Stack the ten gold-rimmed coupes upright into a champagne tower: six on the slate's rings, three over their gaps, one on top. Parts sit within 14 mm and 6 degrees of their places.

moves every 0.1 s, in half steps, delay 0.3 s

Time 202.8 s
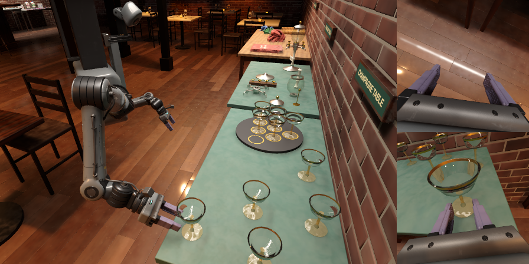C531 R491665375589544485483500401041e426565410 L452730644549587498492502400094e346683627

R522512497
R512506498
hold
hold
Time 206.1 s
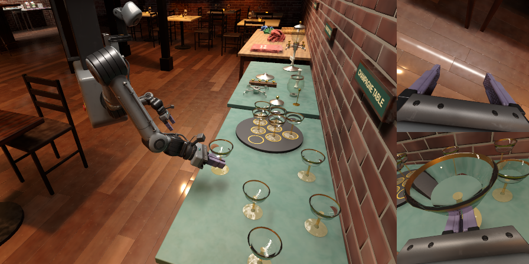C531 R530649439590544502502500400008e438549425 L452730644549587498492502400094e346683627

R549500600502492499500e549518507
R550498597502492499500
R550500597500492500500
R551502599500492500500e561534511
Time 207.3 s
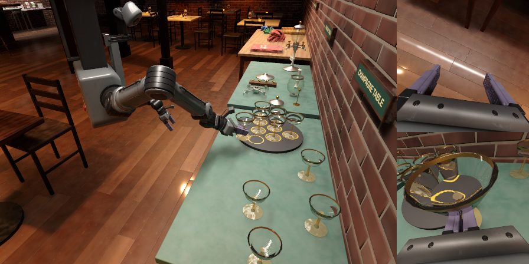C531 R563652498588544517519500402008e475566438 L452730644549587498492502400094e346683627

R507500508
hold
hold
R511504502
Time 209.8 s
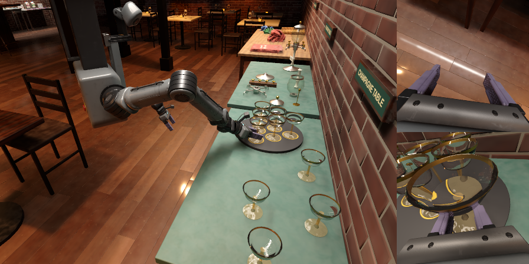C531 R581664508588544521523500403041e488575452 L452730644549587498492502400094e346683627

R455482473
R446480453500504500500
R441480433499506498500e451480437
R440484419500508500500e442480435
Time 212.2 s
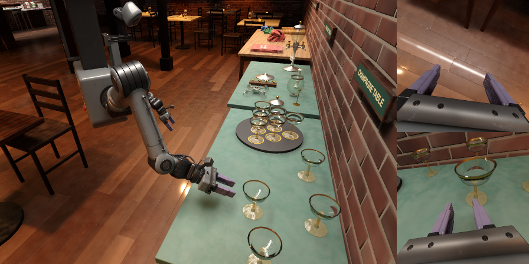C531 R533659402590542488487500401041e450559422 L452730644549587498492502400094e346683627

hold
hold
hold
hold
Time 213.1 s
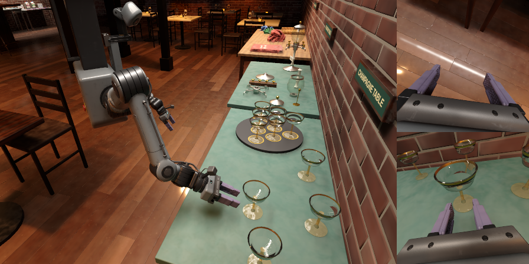C531 R538661395590542486485500401041e451563420 L452730644549587498492502400094e346683627

R546522493e518532492
R534516495
R522510497
R512506498
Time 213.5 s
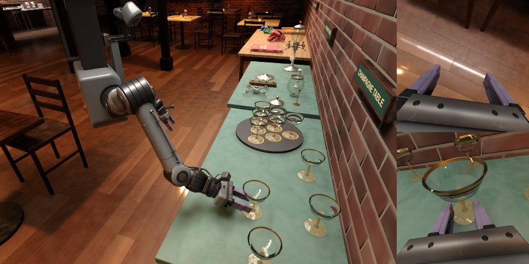C531 R550666394590542486485500401041e455571417 L452730644549587498492502400094e346683627

hold
hold
hold
R500498500500500500460
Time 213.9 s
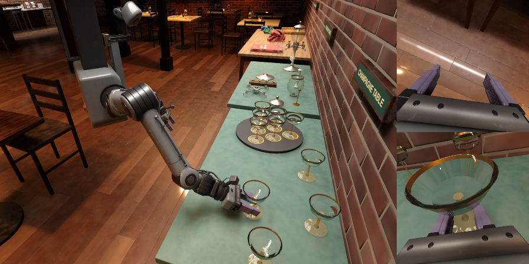C531 R554668393590542486485500401041e456574416 L452730644549587498492502400094e346683627

R500498500500500500460
R500500500500500500460
R500500500500500500464
hold
R500500500
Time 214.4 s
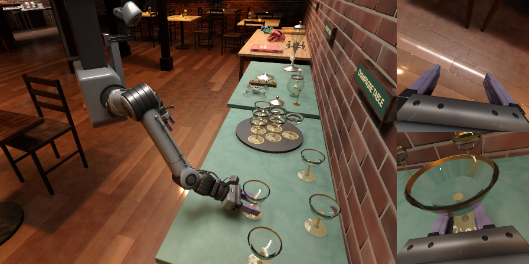C531 R554668393590542486485500401022e456573416 L452730644549587498492502400094e346683627

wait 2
R501496502
R501486504
R505470513500498500500
R510454528500496500500
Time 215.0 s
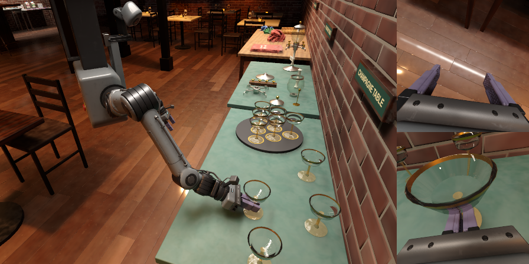C531 R554668393590542486485500401009e456573416 L452730644549587498492502400094e346683627

R516442545500494500500
R521434561500492500500
R525432574500490500500
R530436581500490500500e494454532
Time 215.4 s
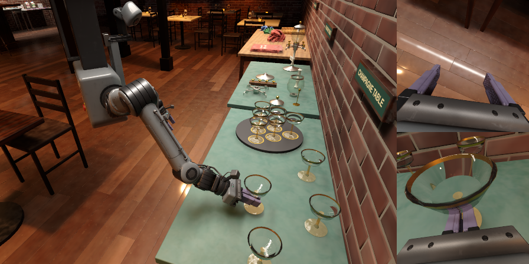C531 R555661398590542488487500401009e454566420 L452730644549587498492502400094e346683627

R532444586500490500500e498462532
R531452591500490500500e501470527
R532460593502490499500e506478523
R532466595502490499500e509486520
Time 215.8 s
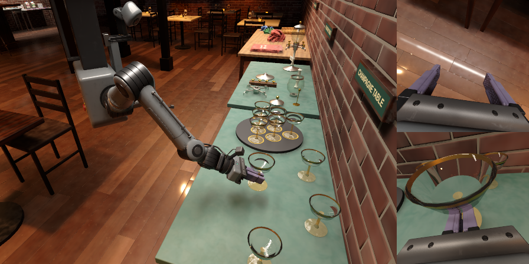C531 R562645417591542495495500400009e452556426 L452730644549587498492502400094e346683627

R533470596500492500500e502502499
R535470596500492500500e506508498
R534472598500490500500
R534472598500490500500
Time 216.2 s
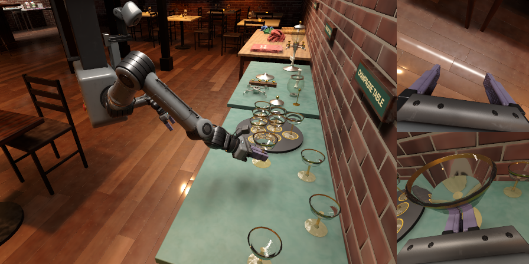C531 R568638436591542501501500400009e453553429 L452730644549587498492502400094e346683627

R536472598500490500500e528506514
R536472598500490500500e530516507
R533472596500490500500
R535474596500490500500
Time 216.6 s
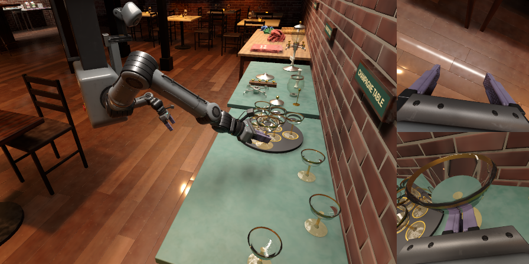C531 R576632457591542507508500400009e458554432 L452730644549587498492502400094e346683627

R538478599500490500500e542508536
R538482599502490499500e545516533
R540484598501490497500e546520535
R541486596499490498500e549520544
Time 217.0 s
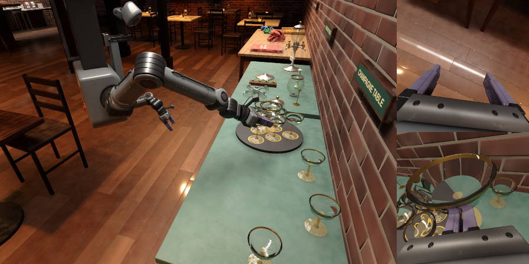C531 R584626479590542514515500401009e467556439 L452730644549587498492502400094e346683627

R543490593500492500500e548522549
R545492588500492500500e547526550
R542498574500494500500e541532541
R537498557500496500500e535530534
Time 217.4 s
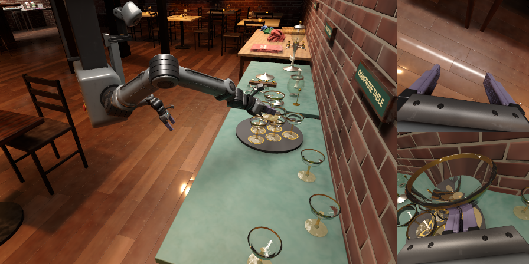C531 R593623501589542520522500403009e478560448 L452730644549587498492502400094e346683627

R528500539500496500500e525524523
R519500525e517520513
R510500511
hold
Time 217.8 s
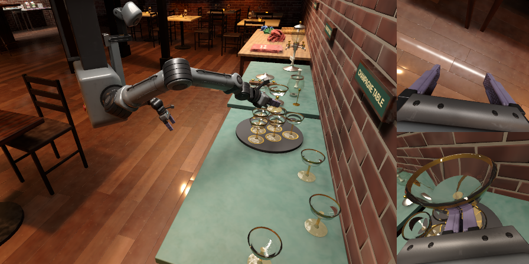C531 R602623516587542524526500404009e485566456 L452730644549587498492503400094e346683627

hold
hold
R511504502
R523512505501500497500
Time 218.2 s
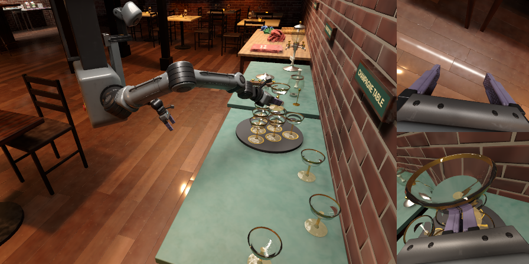C531 R604623518587542525527500404009e487568457 L452730644549587498492502400094e346683627

R530520509
R535524509
R535528509
R530530509
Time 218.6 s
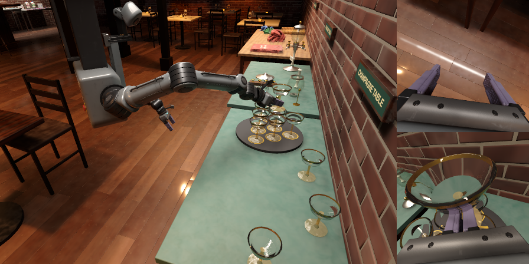C531 R608626519588541525527500404009e489570461 L452730644549587498492502400094e346683627

R523526505
R514522504
R507516502
R503510501
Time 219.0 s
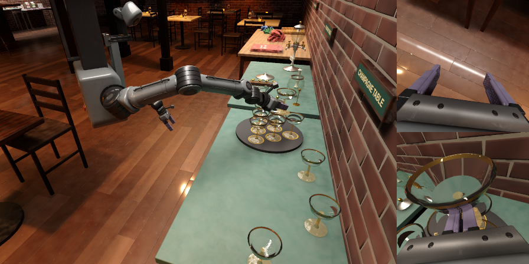C531 R615633521588541525527500404009e493576467 L452730644549587498492502400094e346683627

R500504500
hold
hold
R500500500500500500533
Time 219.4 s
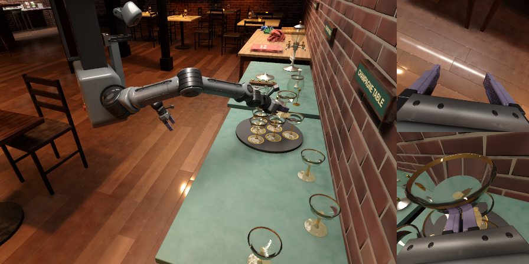C531 R615635522588541525527500404009e494577468 L452730644549587498492502400094e346683627

hold
hold
hold
hold
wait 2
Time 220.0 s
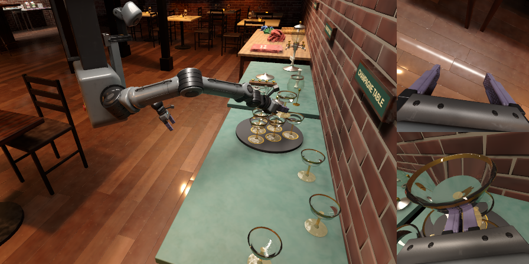C531 R615635522588541525527500404031e494577468 L452730644549587498492502400094e346683627

hold
R499500498
R492496496
R480490492
R463484483
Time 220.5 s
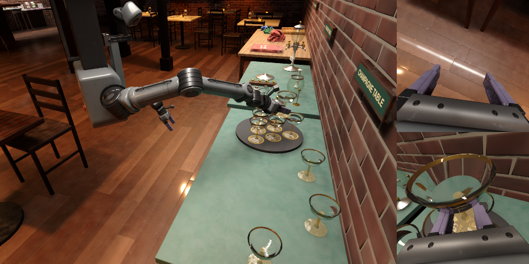C531 R615635521588541525527500404042e494577468 L452730644549587498492502400094e346683627

R448478471
R441474451
R441472433
R453472417
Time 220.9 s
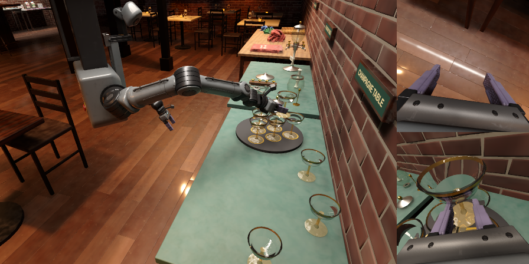C531 R608632518588541525527500404042e490572460 L452730644549587498492502400094e346683627

R468472405e449510406
R482478398500498500500
R492484397499496498500
R499492397499496498500
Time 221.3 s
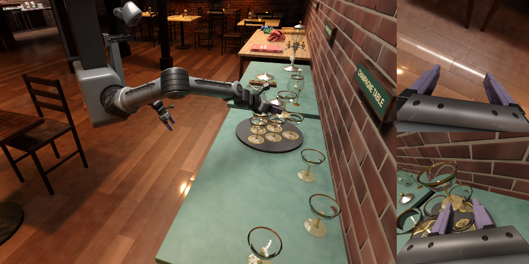C531 R597625500588541525527500404042e479571440 L452730644549587498492502400094e346683627

R499506397500494500500
R493524401500488500500
R488540409500478500500
R483552419502470499500
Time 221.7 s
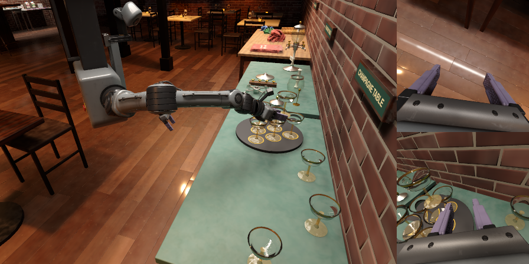C531 R596624477587540528531500405042e470579424 L452730644549587498492502400094e346683627

R480558429501468497500
R485566431499476498500
R496572432500488500500
R512572437500506500500
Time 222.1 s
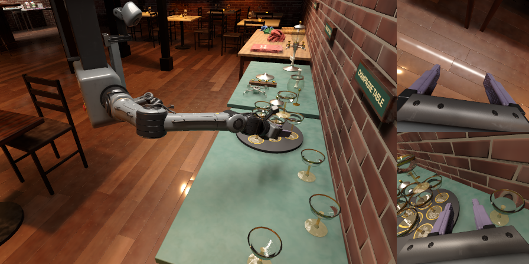C531 R592636457579539547551500414042e462594414 L452730644549587498492502400094e346683627

R524564445500522500500
R529552456500530500500
R530544464500534500500
R529536473500536500500
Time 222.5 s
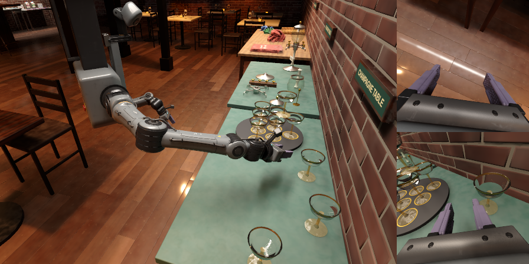C531 R594650445581539544547500412042e462606413 L452730644549587498492502400094e346683627

R528528478500536500500
R523522486500530500500
R516514490500520500500
R508506493500510500500
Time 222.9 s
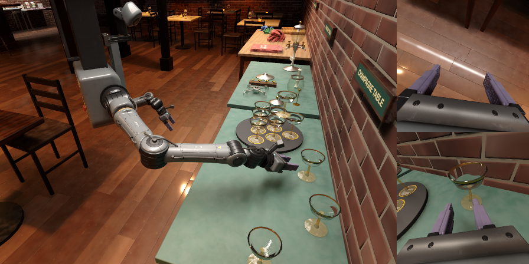C531 R601658438590539521523500403042e463622415 L452730644549587498492502400094e346683627

R501502497500504500500
hold
hold
R517506500
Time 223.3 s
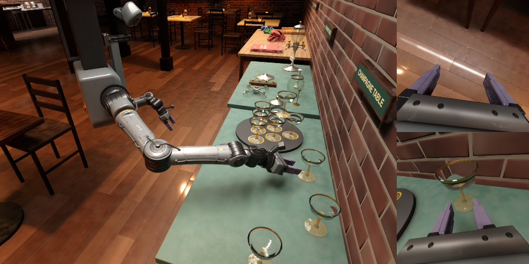C531 R603660437591539512513500401042e465626417 L452730644549587498492502400094e346683627

R535514503
R549520508500500500500
R558524510
R556524510
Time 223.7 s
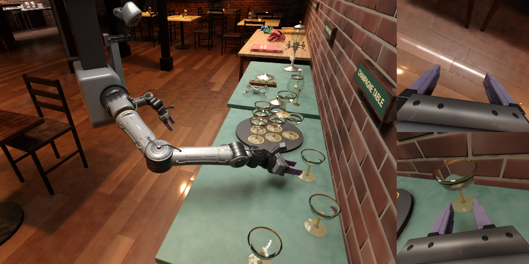C531 R606662437591539512513500401042e468630420 L452730644549587498492502400094e346683627

R548520509
R535514505
R522510503
R511506501
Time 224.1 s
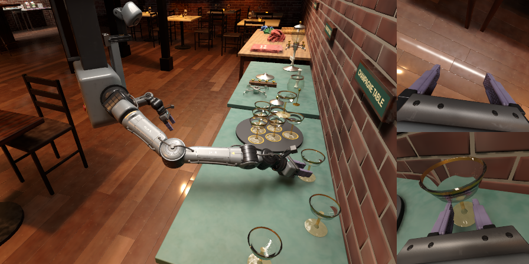C531 R619667440591539513514500401042e479634435 L452730644549587498492502400094e346683627

hold
hold
hold
hold
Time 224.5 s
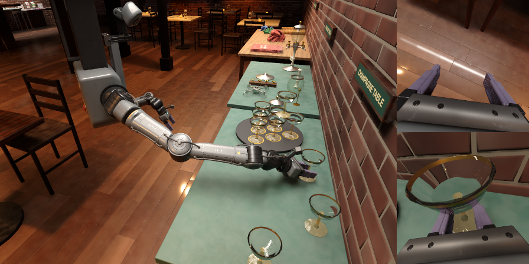C531 R621668440591539512513500401042e483634440 L452730644549587498492502400094e346683627

R500498500500500500460
R500500500500500500460
R500500500500500500460
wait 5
R499500498500500500468
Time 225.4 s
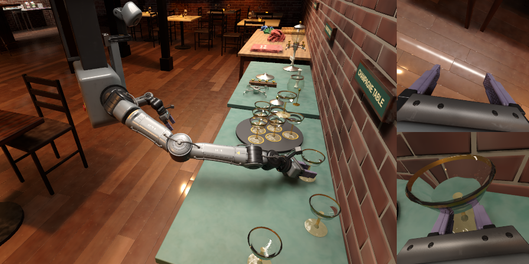C531 R621668440591539512513500401042e483634439 L452730644549587498492502400094e346683627

hold
R500500500
hold
R499496503
